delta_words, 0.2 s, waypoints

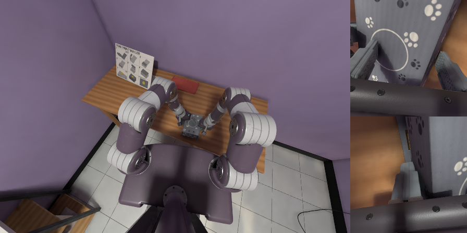R 202 858 352, -20 98 5, -94 -20 28, 0. L 105 814 385, 48 86 -15, -83 51 24, 94. Base. Camera 1597, 0 88 48, 100 0 0

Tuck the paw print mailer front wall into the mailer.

R left 2 away 1 tipaway 0 L down 7 near 1 tipleft 1 close 1 B500500500
